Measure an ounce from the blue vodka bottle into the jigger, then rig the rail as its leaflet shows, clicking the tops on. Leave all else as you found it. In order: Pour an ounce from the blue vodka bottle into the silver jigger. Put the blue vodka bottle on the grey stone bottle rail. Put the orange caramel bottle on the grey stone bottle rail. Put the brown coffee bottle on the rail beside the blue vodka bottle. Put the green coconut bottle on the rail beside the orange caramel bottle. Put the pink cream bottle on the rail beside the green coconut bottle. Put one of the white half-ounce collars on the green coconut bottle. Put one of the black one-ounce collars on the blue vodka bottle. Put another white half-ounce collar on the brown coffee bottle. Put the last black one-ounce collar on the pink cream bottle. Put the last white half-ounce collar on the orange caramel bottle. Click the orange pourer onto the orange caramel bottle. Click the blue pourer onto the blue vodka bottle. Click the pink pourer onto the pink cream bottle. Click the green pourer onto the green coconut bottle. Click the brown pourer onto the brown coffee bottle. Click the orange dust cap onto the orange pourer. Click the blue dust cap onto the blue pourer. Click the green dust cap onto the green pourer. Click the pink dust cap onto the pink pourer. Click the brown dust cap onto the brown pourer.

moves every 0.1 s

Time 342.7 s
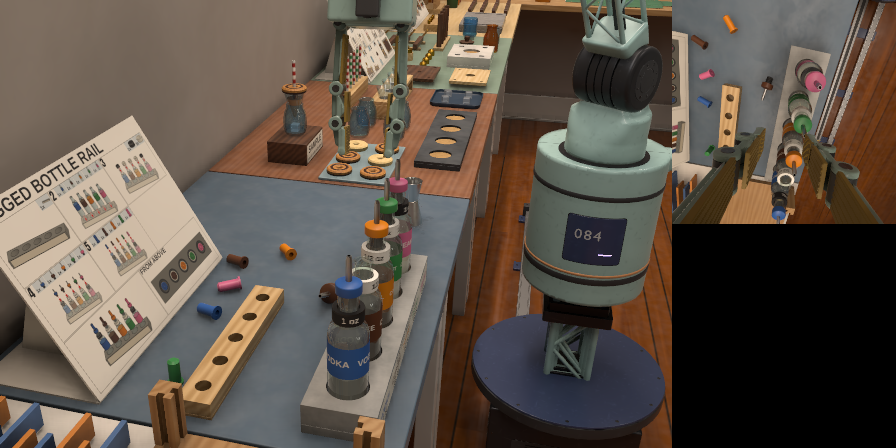C527 R511594507496598479598499480054e597459596

R476510488523507495500
R477511488522507496500
R479512490520507496500
R482513490519506496500
R483517491517506496500
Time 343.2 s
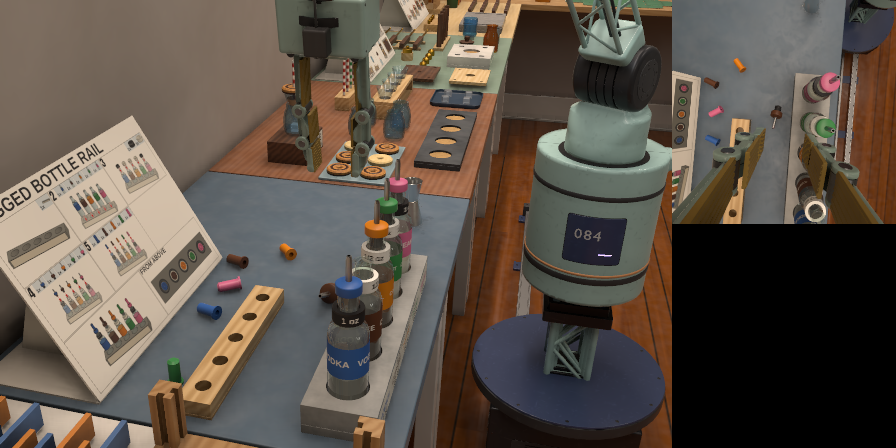C527 R500599501505599515595500468054e578479570

R485522491516505495500
R485524493515505495500
R486531492514504495500
R488542494512503496500
R491552495509502497500
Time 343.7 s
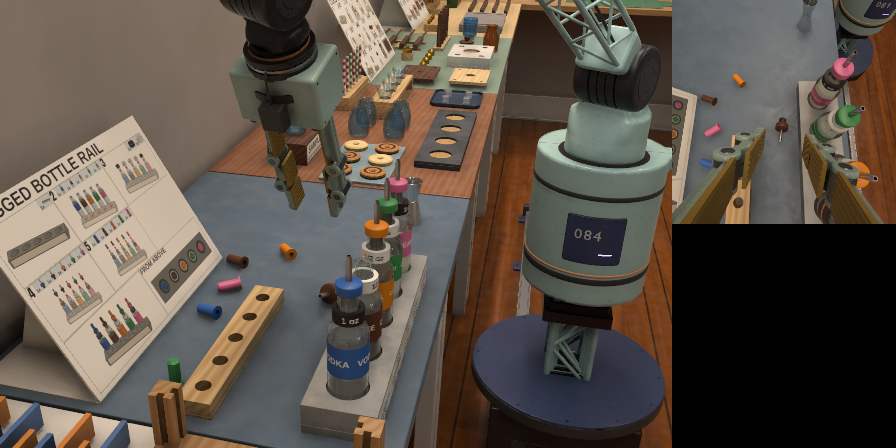C527 R493615498516592536592500460054e561506550

R496554498
R499552499502500500500
R501550501
R501545501499500501500
R502532503
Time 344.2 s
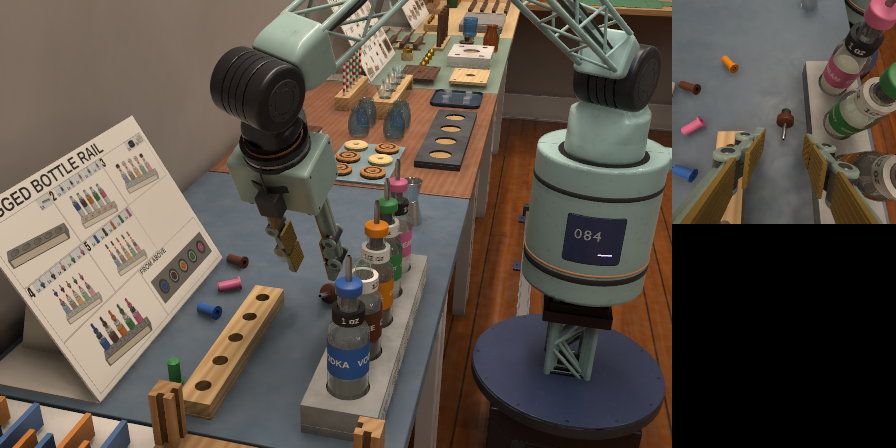C527 R492641498517590540591500460054e555520543

R502518503
R501508502
hold
R500499500
hold
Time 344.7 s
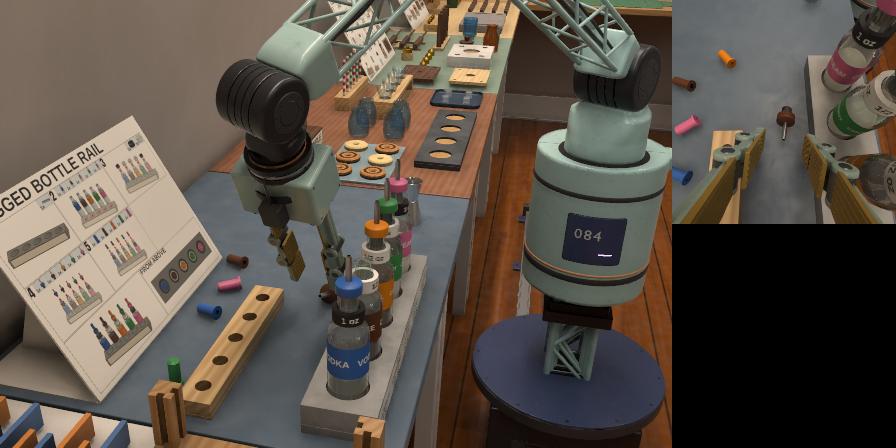C527 R493644499516591539592501460054e555520543

R501502501500500500477
R502507503
R502513505
R503517508
R504520509
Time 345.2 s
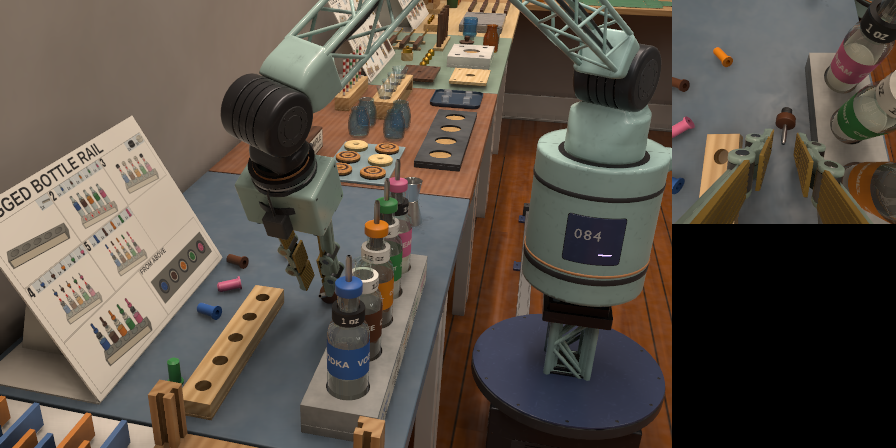C527 R494650502517591539592501460031e554520543

R504520509
R503518507
R502515506
R502510505
hold
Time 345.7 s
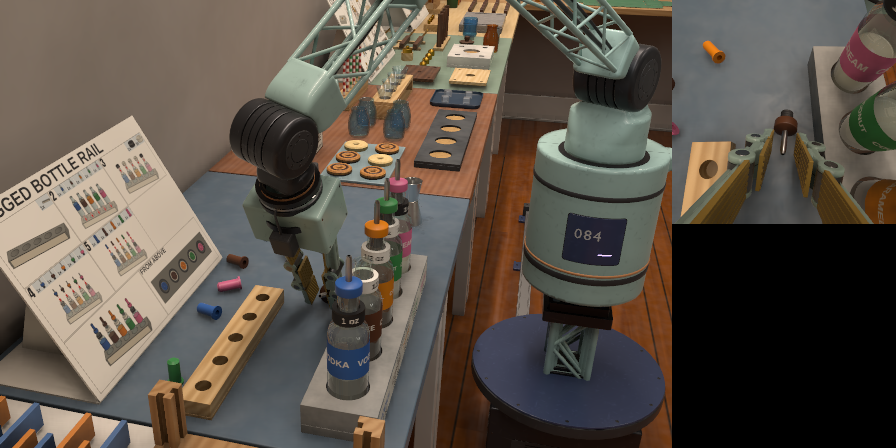C527 R495658505517591539592501460031e553521543

hold
hold
hold
R500500500500500500469
hold
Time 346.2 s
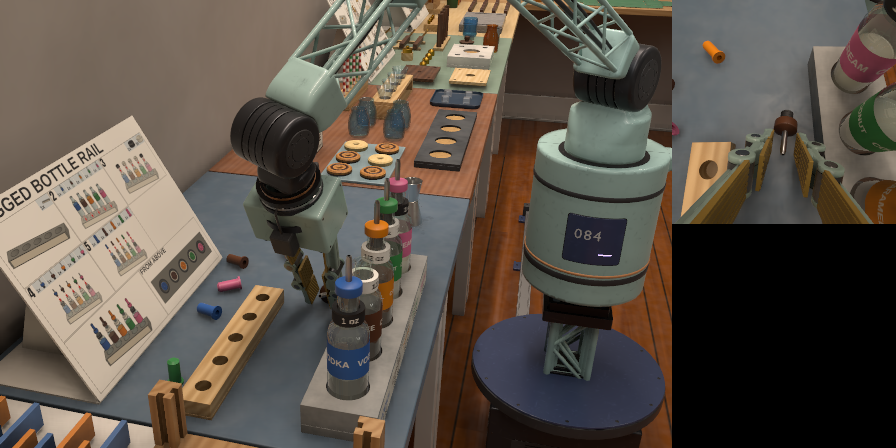C527 R495658505516591539592501460030e553521544

hold
hold
hold
hold
R500497500
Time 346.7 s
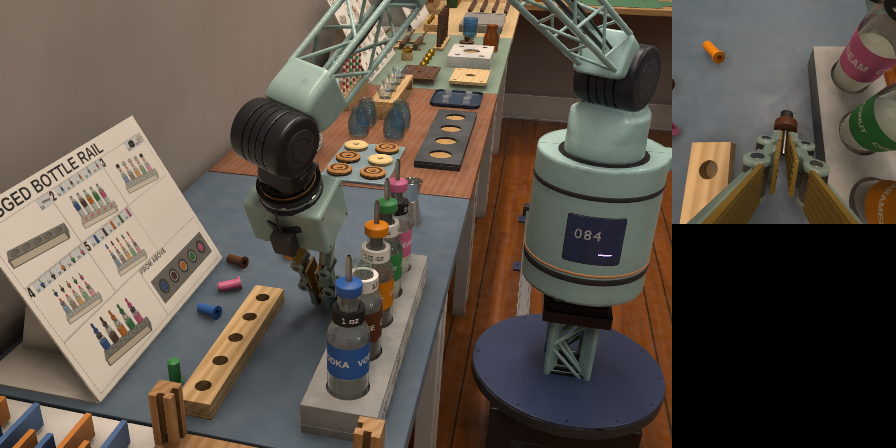C527 R495658505516591539592501460007e553521544

R500490500
R500478500
R500465500
R500456500
R500453500
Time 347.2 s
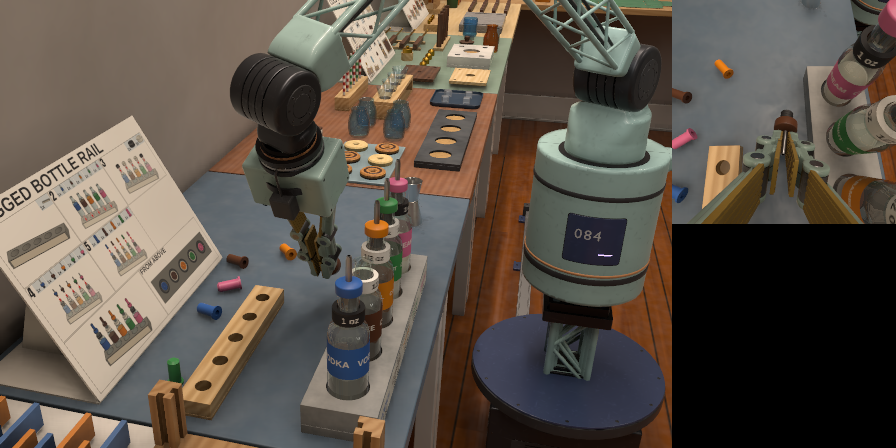C527 R495642505516591538592501460007e557514547

R500452500
R501452500
R501452499500500499500
R502452496498500500500
R504453491494499502500
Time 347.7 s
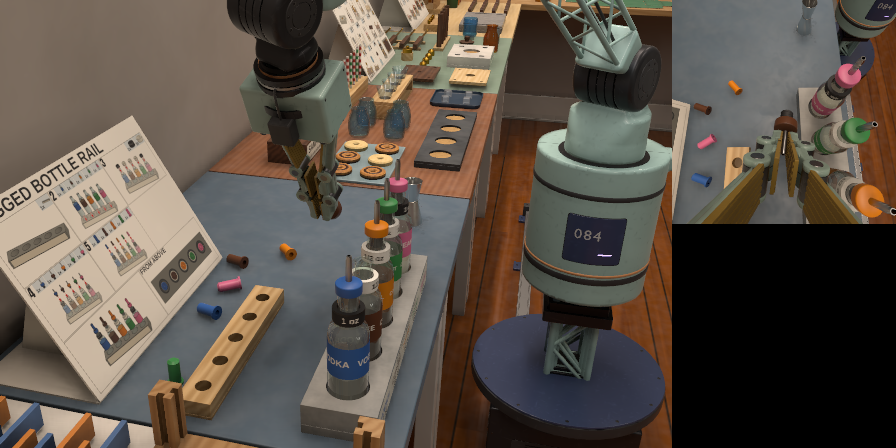C527 R496616504515592535592500460007e562503552

R506456484488497505500
R508461478483495507500
R510468474479495508500
R511476471476495508500
R511482471475495508500
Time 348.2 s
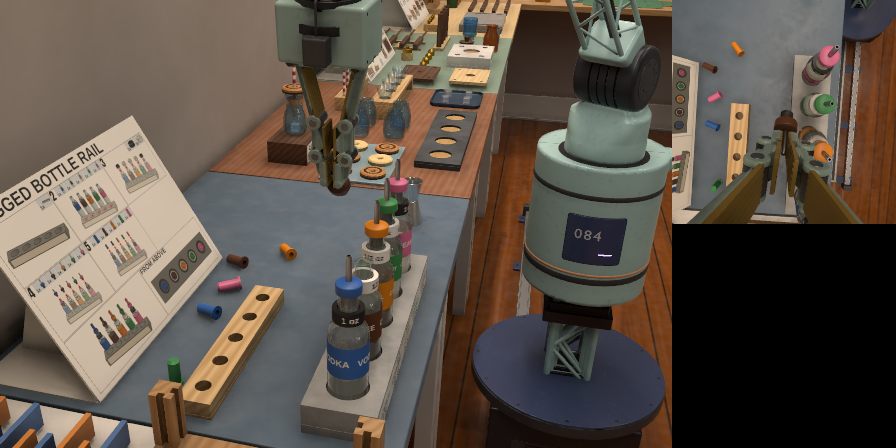C527 R501599491501600505595501468007e577482566

R511486471474495507500
R511489471474494507500
R511489472474494506500
R511490472474495506500
R509491474476495505500
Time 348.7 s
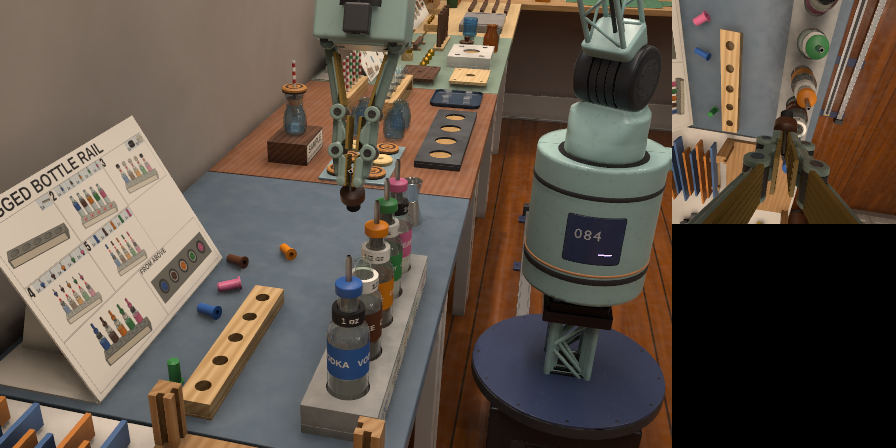C527 R507593476491592463597501478007e590467581

R508494478479496504500
R507496481481496503500
R507500483483496503500
R505509486486497502500
R503517488488498501500
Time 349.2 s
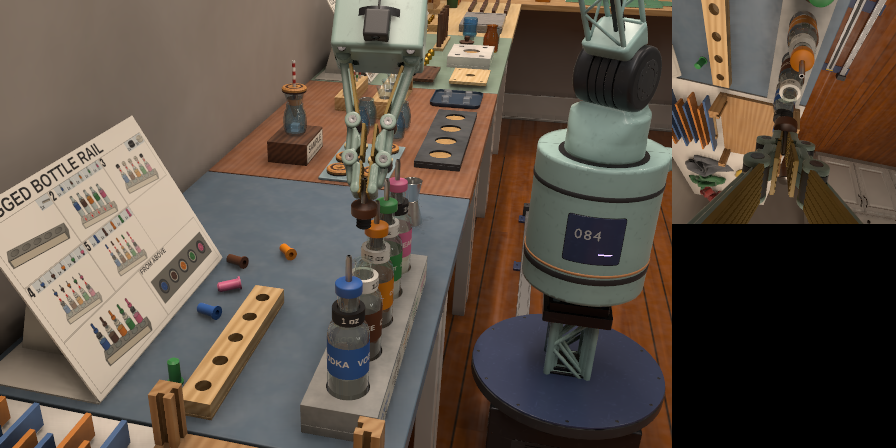C527 R510593467489579439599501483007e593464586

R501520494
R500519499497499500500
R500513500
hold
hold
